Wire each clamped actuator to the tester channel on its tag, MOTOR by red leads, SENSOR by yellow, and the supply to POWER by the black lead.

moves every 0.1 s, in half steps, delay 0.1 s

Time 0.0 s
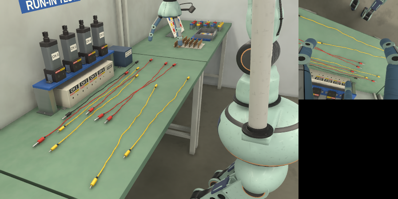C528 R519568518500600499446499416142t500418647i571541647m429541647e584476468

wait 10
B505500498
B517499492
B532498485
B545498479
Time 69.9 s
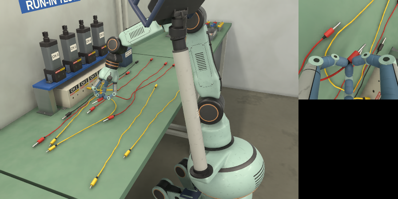C528 R442634513467592478416482551008t500490632i515509630m493506633e540544502

R503498572501562498500
R504496570500562500500
R504496570499560504500t500504498i499499500m505495496
R506498571496560505500t500505497i498499499m506494495
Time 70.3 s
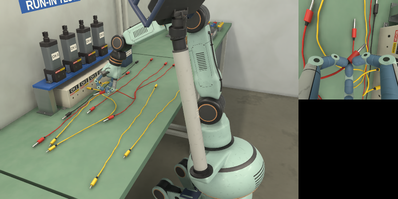C528 R443633531461592496452483586008t500491632i515509630m494506633e542544502

R506498571496560507500i497498499m507494495
R505502573497560511500t500506496i497498498m507493494
R503510572496560513500t500507496i497498498m508493493
R491524564497548511500
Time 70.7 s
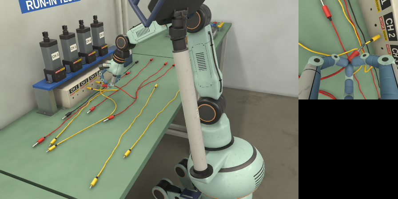C528 R443634546456589510491485598006t500491632i513507629m494506633e542544502

R477536556498536508500t500508495i497498499m510492492
R466542542499522504500
R466536523t500509495i496498499m511490491
R478522510t500509494i496498499m511489490
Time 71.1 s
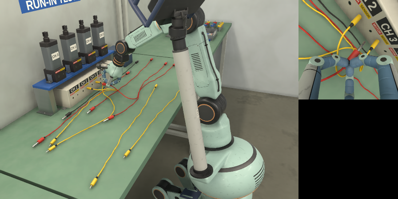C528 R438641557455588518515487598003t500492632i510506627m495507633e533547507

Rt500510493i496498498m512489489
Rt500511493i496498498m513488488
hold
R498500499
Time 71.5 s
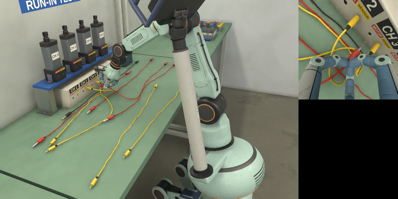C528 R437643557455588519515487598001t500493633i509504627m496508633e532548508

hold
R500500500
hold
hold
hold
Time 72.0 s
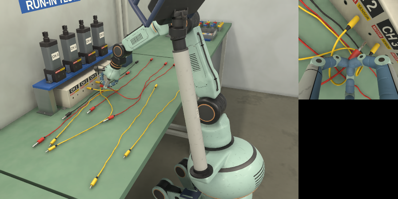C528 R436643557455587519515487598001t500494633i509504627m496508634e532548508

hold
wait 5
R487502502
R475504505
R477504508
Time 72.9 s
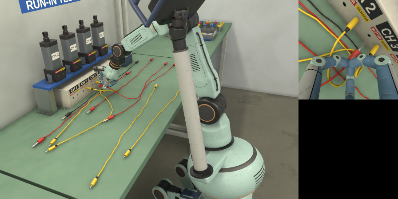C528 R434643558455588519515487598001t500494633i509504627m496508634e530549509

R484500506
R486500504
R486500504
R493500504499500502500
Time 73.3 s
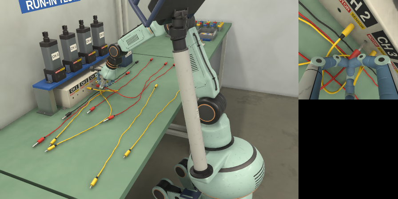C528 R430644559455588519515487598001t500494633i509504627m496508634e527550510

hold
hold
hold
R493500502502500501500
R486500504503500503500
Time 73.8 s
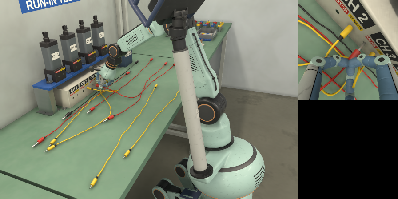C528 R430643559455587519515487598001t500494633i509504627m496508634e527550510

R481500507503500509500
R481498509506500514500t500511492i495498498m514486487
R478500510506500514500t500513490i493497496m516485484
R479502508505500512500t500514489i492497494m517484482
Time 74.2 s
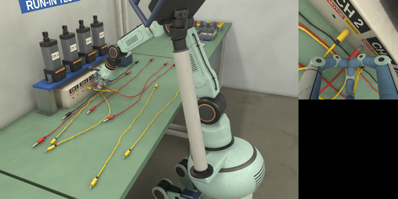C528 R427643560449583521516485598001t500494633i509503627m496508634e527550510

R473500513i491496494m518484482
R469500514
R473504513
hold
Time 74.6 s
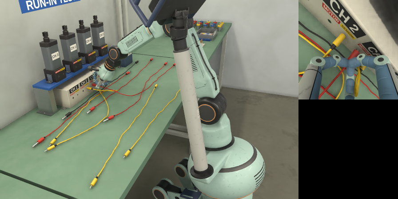C528 R424643561446581523516484597000t500493633i508503627m496508633e525551511

hold
R494502505t500512490i493498495m516487484
R501502502t500502495i499501500m506493492
R502502501t500491500i506505504m493501498
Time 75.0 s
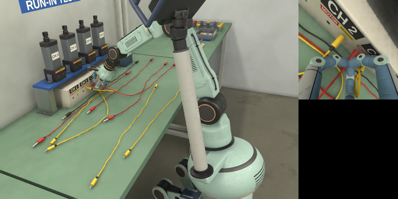C528 R424643562446581523517484597000t500493633i508503627m496508634e526551511

R504500499t500487500i509507505m488504499
R512484495t500487501m486504500
R519466491t500493501i508506505m487503501
R541456481t500498500i503502502m494500501
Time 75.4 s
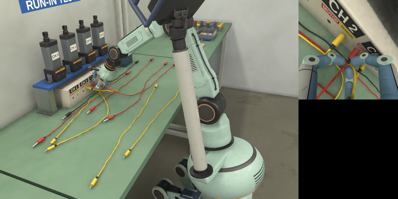C528 R426641561446581523516484597022t500480632i516509632m485511632e529549509

R557454471501496498500t500498500i503502500m497500500
R554466454502480492500t500499500
R539484441507462485500
R529496431508448481500
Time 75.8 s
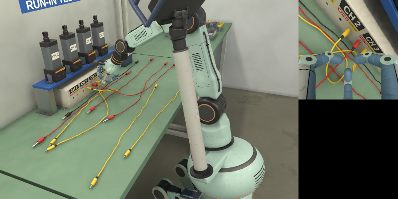C528 R437633553446582519506481598028t500478633i519511632m480511632e541544503

R523500430508444480500m501500500
R521500429507442483500
R521500429505440485500
R521502429504442487500
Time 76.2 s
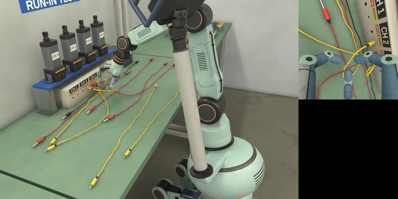C528 R442632537453588502462477590028t500478633i520511632m481511632e545543501

R521502429503440490500
R524502428502438492500
R523502430501438496500
R523504430499438498500
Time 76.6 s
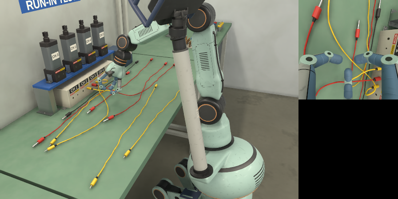C528 R447633521461591486425478563028t500478633i520511632m481511632e547543500

R523508432498442499500
R523524432498454501500
R522538434498468501500
R519540443498482499500
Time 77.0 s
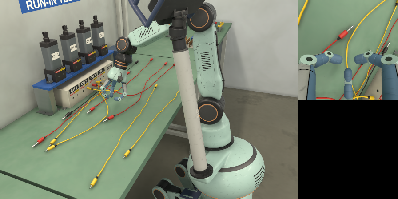C528 R453636505469591471407478530028t500478633i520511632m481511632e548543500

R515538458
R506524479
R502506494
hold
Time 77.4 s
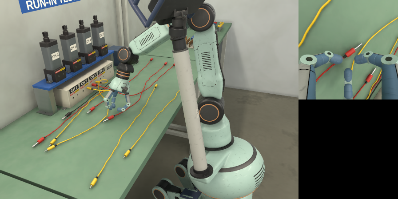C528 R455643497471591469406479525028t500478633i520511632m481511632e548543500

hold
R494518498
R491536495500502500500
R491540495499504502500
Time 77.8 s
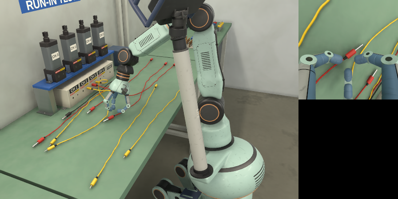C528 R454648497471591469406479527028t500478633i520511632m481511632e545543501

R493532496
R496526499
R498520499t500505500i496498501m504498501
R500514500t500504501i496498501
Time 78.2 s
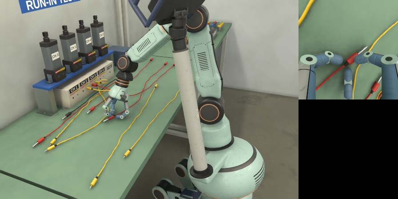C528 R454652496470590470406478527027t500480631i520512632m482511632e542544502

R500514500
Rt500503501m504497500
R500514500501500498500t500503501m504497500
Rm504497500
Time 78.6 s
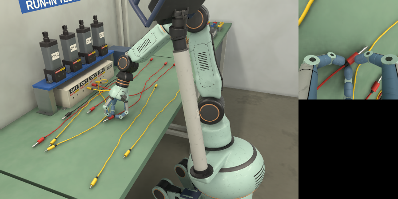C528 R453652496470590469406478528019t500485632i520511632m487508633e542544502

Rt500503500i500500501m504497500
Rt500504500m504497500
Rm505497500
Rt500499500i500501501m501500500
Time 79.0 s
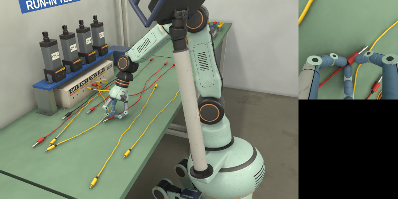C528 R454652497470590469406478528015t500489632i522512631m492506633e542544502

Rt500501499i497499500m503498498
Rt500502498i494497499m504497496
hold
R501502498
R501492498
R501478498
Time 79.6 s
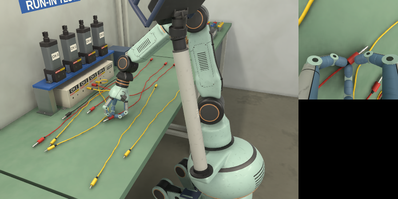C528 R454651496470590469406478528011t500489631i517510631m492505632e542544502

R500466500i499500500m503498498
R500458500t500501500i501501501m502498499
R500458500
R500472500
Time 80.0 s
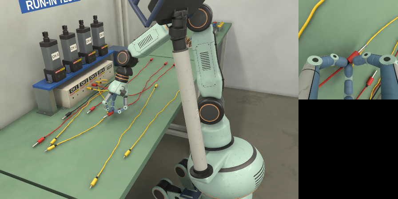C528 R454642496470590470406478527010t500489632i517510631m493505632e547543501

hold
hold
hold
R499476504t500503499i497498499m505496497
R497454510501504498500t500505497i495497497m507495494
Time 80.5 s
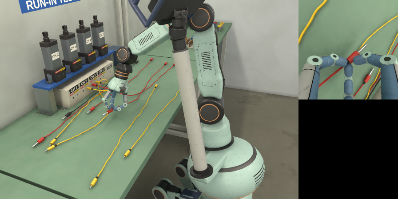C528 R454641496470591470406479527010t500489632i517510631m493505632e548543500

R491460522504524495500t500506497i494497497m508495494
R485482537505544489500t500507496i495497497m509494493
R482496545508554488500t500508495i495497497m510492491
R479500550507558490500t500509495i494496497m512491490
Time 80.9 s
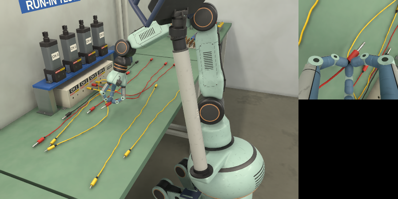C528 R451635503470593479414483548005t500491632i512507628m494506632e549543500

R479500550508556494500t500510494i494497498m513490489
R478502552507558498500t500509494i496498499
R476502551508560502500t500510493i495498498m514488487
R476500551507558504500t500512491i493497496m516487485
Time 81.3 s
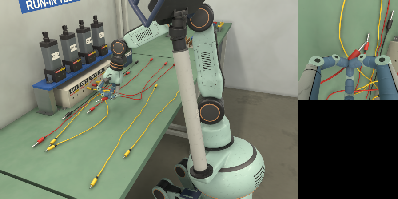C528 R446635515469595498441483579001t500492632i509504627m495507633e545543501

R476502551505558510500t500513490i492496495m517486483
R476504551504556514500i492496495m518486483
R474502551503556518500t500513490
R470504550501554519500
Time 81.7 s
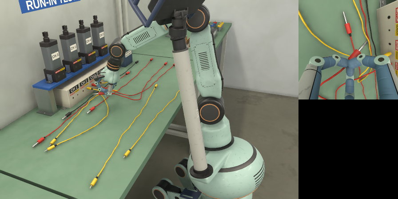C528 R441635527465592516481477595000t500493632i508503626m496508633e542544502

R463516545501544517500
R454528541500530513500
R455534530500516508500
R465532521
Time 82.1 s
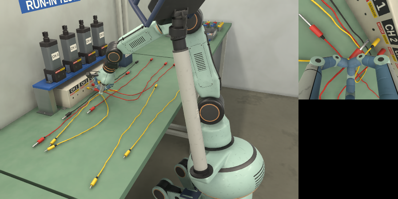C528 R432640537461588526512476596000t500493632i509502626m499508633e532547504

R481520509
Rt500510494i495500499m511486488
hold
hold
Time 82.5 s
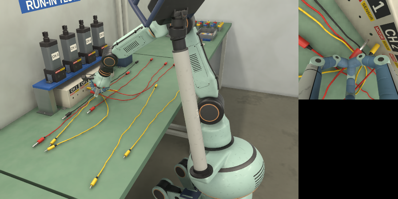C528 R428643538461588527513476596000t500494632i509503627m498509634e529548505

R493500502499504496500i494499498
R486502504497506491500
R484502504495506488500
R484500504495506490500
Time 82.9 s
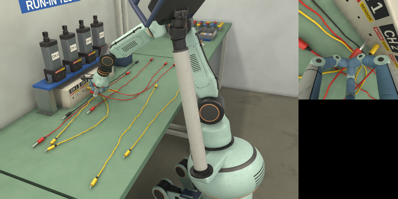C528 R427644539466590526514477596000t500494633i509503628m498509634e525550506

R487500502
R488500505
R490500505501500498500
R490500505
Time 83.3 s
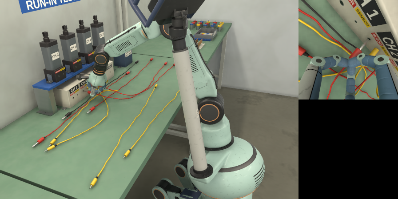C528 R424643540469592526515478596000t500494633i509503628m498509634e521552506

hold
hold
R500500500
hold
R498500499
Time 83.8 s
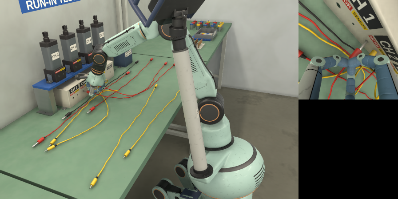C528 R423644540470592526515478596000t500494633i509503628m498509634e521552506

R493500502501500502500
R488500507502500507500
R483500507506500514500
R481500509510500522500t500511492i493499497m513485486
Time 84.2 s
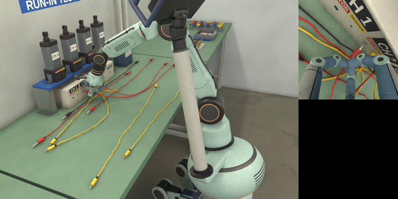C528 R421643541465589528517477596000t500494633i509502628m498509634e521552506

R481502509510500522500t500513491i491498495m514484484
R481500509507500519500t500514490i490497494m516483482
R476502510503498511500t500515489i489496493m517483481
R473502513
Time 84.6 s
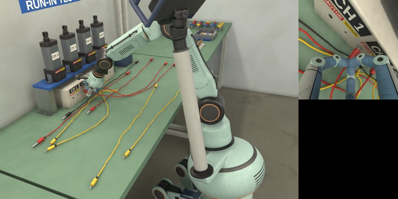C528 R417643542454583532519474595000t500494633i508502628m498509634e522551506

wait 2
R488502507
hold
Rt500514489i490497493m517484481
R494502505t500508493i494499497m511488487
R501502502t500496498i502504502m497496495
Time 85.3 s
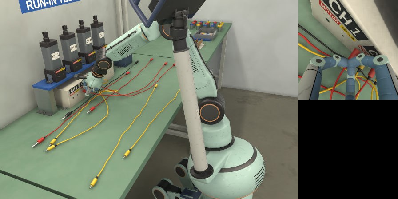C528 R417643543454583532519474595000t500493633i508502628m498508634e522552506

R502502501t500487500i508507504m487502498
R504500499t500486501i509508505m484503499
R512484495i509507505m485504500
R521466492t500496500i507505504m492502501
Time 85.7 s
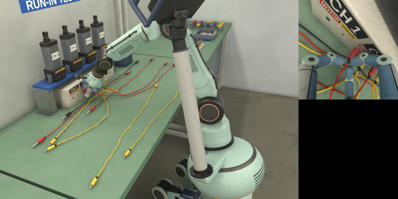C528 R418642542454583532519474595022t500480633i516509632m485510632e523551506

R542454485i502502501m498500501
R560454489498506499500t500499500i502501500m499500501
R553466518492526498500t500499500
R535484550486546498500
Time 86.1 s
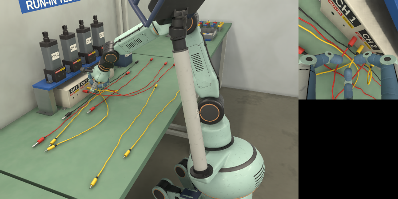C528 R430632544458584535531478592027t500478633i519511633m481511633e534546503

R522496571482556497500
R522498580482560497500
R521500582482560499500
R523500582481560501500
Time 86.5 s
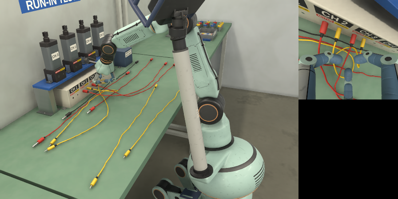C528 R435632561476590537569489572028t500478633i519511633m481511633e528549507

R528500581481558501500
R530498580483556501500
R532498581483558501500
R535500579481558501500
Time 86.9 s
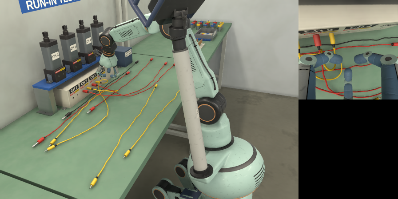C528 R441632576488594532591497541028t500478633i519511633m481511633e522554514

R536500580480558502500
R538500582480558502500
R540500581480556502500
R540502583478558504500
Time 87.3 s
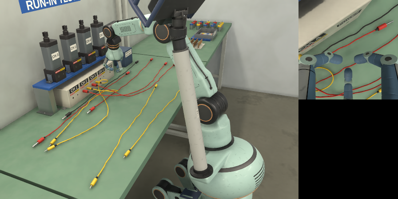C528 R450632594498598519600502499028t500478633i519511633m481511633e517561525

R538502589478558504500
R536508590478556504500
R532522589482546503500
R527536583489532501500
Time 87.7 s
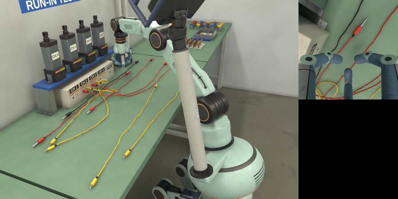C528 R459635615500600502590501456028t500478633i519511633m481511633e512577543

R522542565494516500500
R516540544
R508524523
R500508506502500501500
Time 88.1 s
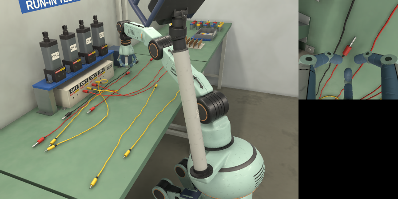C528 R461642623500600500588500452028t500478633i519511633m481511633e511589552

hold
hold
R500520500t500498500i501501500m498501500
R500542500
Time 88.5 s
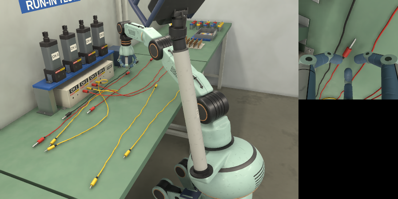C528 R461644623500600501588500452028t500478633i520511633m481511633e512588552

R500546500
R500542500
R500532500
R500522500t500506500i495497500m505497500
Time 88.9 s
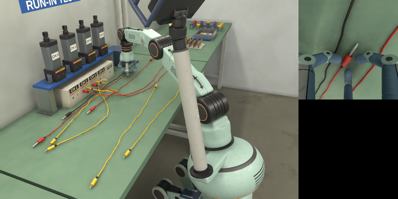C528 R461653623500600501588500452031t500476633i520512633m479512633e512587551

R500512500
R499510502
R499510502t500503500i496498500m504498500
Rt500503501i496498501m504498501
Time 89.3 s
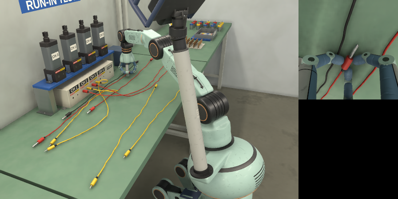C528 R461653623499600501588501452020t500482632i515509632m485509632e512587551

Rt500498501i496498501
R502510501499500498500t500501499i498499499m502499499
Rt500504498i496497497m504497497
hold
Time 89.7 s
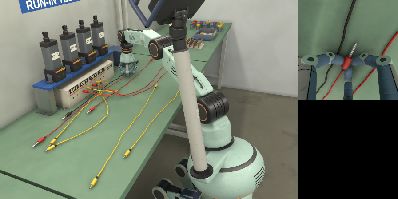C528 R461654623500600501588500452016t500482632i512508631m487508631e511588551

Rt500504499
hold
hold
R502500501t500505498i495496497m506496497
R502490501t500508496i492495494m509494494
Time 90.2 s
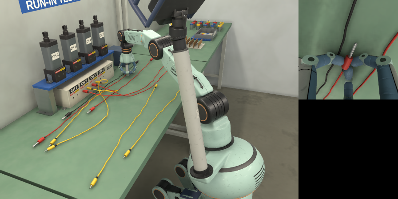C528 R461653623500600501588500452014t500483632i511507631m488508631e511588551

R500476500i492495494
R502468501t500506497i496497497m505495497
R513468506500506500500
R524472511500512500500
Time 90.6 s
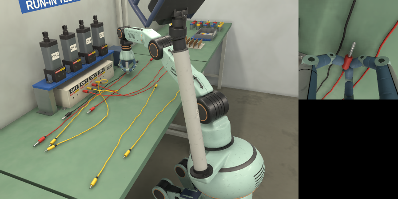C528 R463648624500600501587500450012t500483632i508507630m489508631e512588552

R535486515500516500500
R539502516500520500500
R528520512500514500500
R511532505
